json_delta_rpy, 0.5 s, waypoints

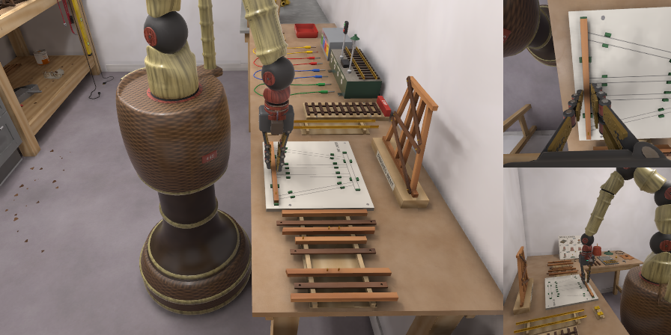R 434 73 48, 0 0 -100, 66 75 0, 17. Camera 1008 -526 690, -58 52 -63, 67 74 -1

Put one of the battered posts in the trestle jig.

{"arm": {"position": {"x": 65.4, "y": -26.7, "z": 28.2}, "rotation": {"roll": -0.2, "pitch": 0.1, "yaw": 16.9}}}
